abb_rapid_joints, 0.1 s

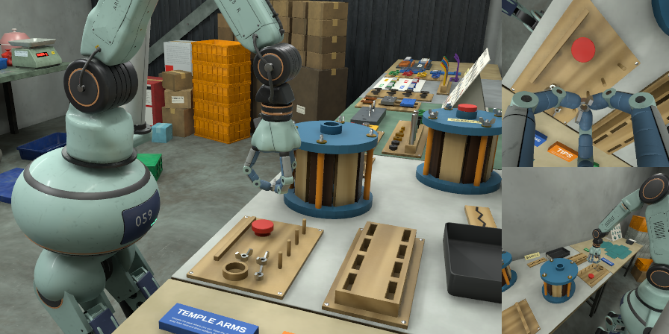R joints 1 15 123 0 34 -15, 380 -5 128, 0 0 -100, 97 24 0, 11, tips 0 -15 132, 10 6 132, -11 7 132. Torso joints 270. Base. Camera 698 -905 516, -36 87 -33, 92 38 0
MoveAbsJ [0.8,15.0,122.7,0.2,34.2,-14.8], vmax, fine, tool0;
g_MoveTo 11.0;
Set_thumb [0.0,-15.2,132.3];
Set_index [10.3,6.2,132.1];
Set_middle [-11.3,6.9,131.6];
Set_torso [270.2];
Set_base [0.0,0.0,0.0];

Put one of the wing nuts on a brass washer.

MoveAbsJ [-5.5,10.7,119.4,-1.5,42.3,-23.3], vmax, fine, tool0;
g_MoveTo 0.0;
Set_thumb [0.0,-8.2,128.3];
Set_index [2.3,0.4,126.2];
Set_middle [-4.3,1.9,126.6];
Set_base [0.1,0.0,0.0];
